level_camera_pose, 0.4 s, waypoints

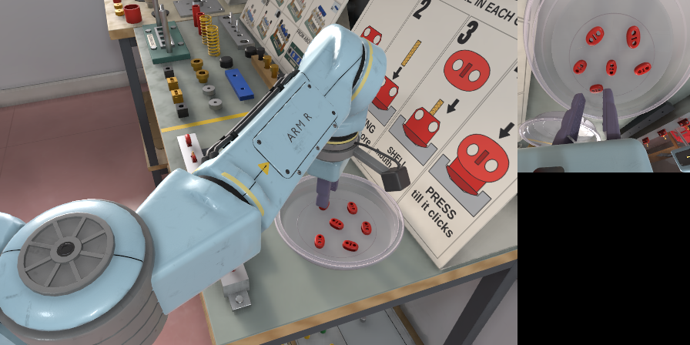R 85 411 414, 0 100 0, -46 0 -89, 28. Base. Camera 445, -1 66 75, 100 2 0
R521603354500600500454500411028 B500500500

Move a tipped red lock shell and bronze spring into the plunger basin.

R522607354500600500454500411028
